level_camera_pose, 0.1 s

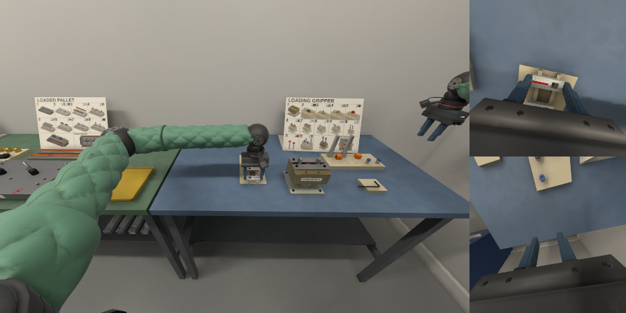R 834 328 606, 0 100 0, 1 0 100, 36. L 81 485 519, 0 100 0, -100 0 1, 62. Base. Camera 513, 0 58 81, 100 0 0
R708582402500600500501500600036 L520621380500600500400500501062 B500500500

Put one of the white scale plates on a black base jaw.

R709582402 L520621380500600500400500501049
